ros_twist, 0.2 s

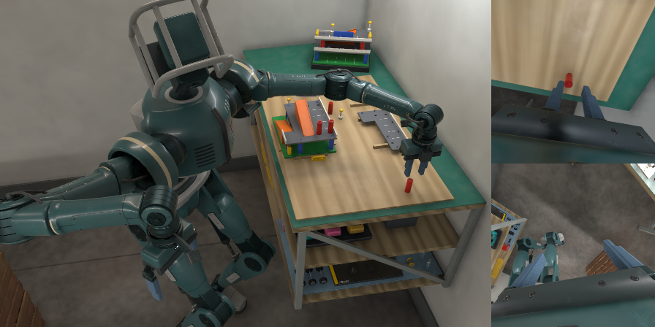R 287 -385 257, 0 0 -100, 0 -100 0, 110. L 593 379 89, 0 1 -100, 76 65 1, 34. Base. Camera 757 -775 1071, -43 62 -66, 84 54 -4

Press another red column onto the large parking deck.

right_twist: {linear: {x: 0.000, y: 0.000, z: 0.000}, angular: {x: 0.00, y: 0.00, z: 0.00}}
right_gripper: {position: 0.110}
left_twist: {linear: {x: -0.007, y: -0.020, z: -0.070}, angular: {x: 0.00, y: 0.00, z: 0.00}}
left_gripper: {position: 0.034}
cmd_vel: {linear: {x: 0.000, y: 0.000}, angular: {z: 0.00}}
